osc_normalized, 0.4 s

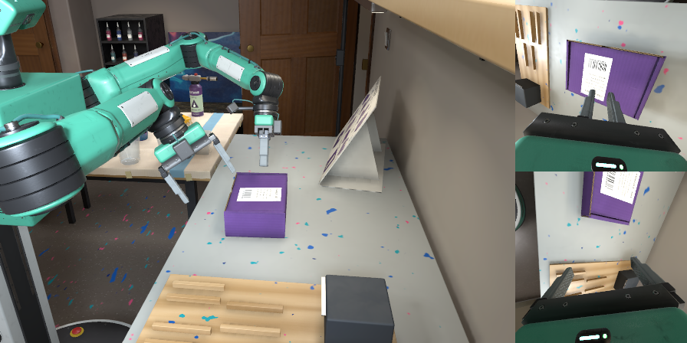R 525 -65 195, 49 3 -87, 80 37 47, 110. L 620 176 142, 1 -43 -90, -3 90 -43, 23. Base. Camera 748 -879 598, -12 90 -41, 99 13 -2

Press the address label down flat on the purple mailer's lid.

[0.003, 0.005, -0.003, 0.000, 0.000, 0.000, -1.00, -0.227, 0.490, 0.141, 0.004, -0.004, 0.007, -0.68, 0.000, 0.000, 0.000]
